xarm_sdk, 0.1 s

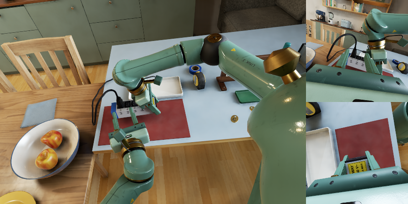R 549 -277 52, -33 -27 -90, -64 77 0, 50. L 577 -131 147, 79 -62 0, -62 -79 -1, 46. Camera 249 94 615, 43 -51 -75, -82 -56 -10
right.set_servo_cartesian([549.4, -276.9, 51.9, 179.9, -25.2, -140.4])
right.set_gripper_position(386)
left.set_servo_cartesian([576.8, -131.0, 146.8, -86.5, -89.6, -131.5])
left.set_gripper_position(354)

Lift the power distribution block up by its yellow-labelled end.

right.set_servo_cartesian([551.7, -276.1, 80.2, 179.8, -24.7, -133.9])
right.set_gripper_position(308)
left.set_servo_cartesian([584.5, -132.7, 146.1, -87.7, -89.6, -130.3])
